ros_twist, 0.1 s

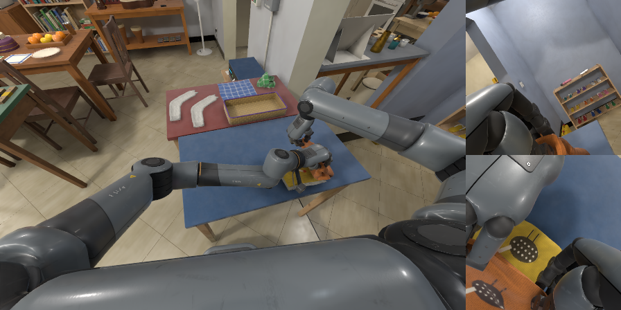R 507 -344 156, 10 -59 -80, -12 79 -59, 2, tips 19 40 122, 25 59 125, 6 58 124, -13 52 121. L 386 -364 158, 8 -58 -81, -29 76 -58, 3, tips 14 -38 123, 24 -56 125, 6 -58 125, -13 -53 122. Camera 122 -8 649, 57 -6 -82, -10 -99 0

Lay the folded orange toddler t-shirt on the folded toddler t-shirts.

right_twist: {linear: {x: 0.001, y: 0.010, z: -0.010}, angular: {x: 0.00, y: 0.00, z: 0.00}}
right_gripper: {position: 0.000}
right_thumb: {thumb_x: 0.000, thumb_y: 0.000, thumb_z: 0.000}
right_index: {index_x: 0.000, index_y: 0.000, index_z: 0.000}
right_middle: {middle_x: 0.000, middle_y: 0.000, middle_z: 0.000}
right_ring: {ring_x: 0.000, ring_y: 0.000, ring_z: 0.000}
left_twist: {linear: {x: 0.002, y: 0.020, z: -0.010}, angular: {x: 0.00, y: 0.00, z: 0.00}}
left_gripper: {position: 0.000}
left_thumb: {thumb_x: 0.000, thumb_y: 0.000, thumb_z: 0.000}
left_index: {index_x: 0.000, index_y: 0.000, index_z: 0.000}
left_middle: {middle_x: 0.000, middle_y: 0.000, middle_z: 0.000}
left_ring: {ring_x: 0.000, ring_y: 0.000, ring_z: 0.000}
